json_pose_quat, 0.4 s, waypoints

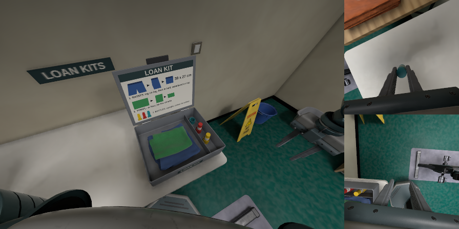R 382 -434 268, 0 0 -100, -89 -45 0, 50. L 60 803 142, -5 20 -98, 97 24 0, 29. Base. Head 7 49. Camera 129 10 720, 65 8 -75, 12 -99 0
{"right": {"position": [0.382, -0.434, 0.268], "rotation": [0.001, 0.852, -0.524, -0.001], "gripper": 0.050}, "left": {"position": [0.060, 0.803, 0.142], "rotation": [0.081, -0.615, -0.782, -0.062], "gripper": 0.029}, "base": [0.000, 0.000, 0.000], "head": [0.121, 0.851]}

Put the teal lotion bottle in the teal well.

{"right": {"position": [0.381, -0.434, 0.268], "rotation": [0.000, 0.852, -0.524, -0.001]}, "left": {"position": [0.130, 0.762, 0.177], "rotation": [0.074, -0.669, -0.736, -0.066], "gripper": 0.023}, "base": [0.000, 0.000, -0.001], "head": [0.121, 0.850]}
